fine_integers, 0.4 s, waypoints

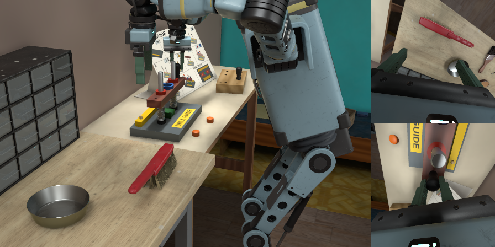R 407 -277 205, 0 0 -100, 98 17 0, 27. L 408 438 404, 0 0 -100, 0 100 0, 110. Base. Camera 181 1633 786, 9 -91 -40, -99 -10 0
40699,-27749,20457,-20180,-24050,-31,2661,40794,43779,40419,32,-31410,16,11000,0,0,0

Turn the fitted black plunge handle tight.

40701,-27744,20260,-25767,-17948,-18,3661,40831,43781,40426,33,-31412,17,11000,-8,-7,0
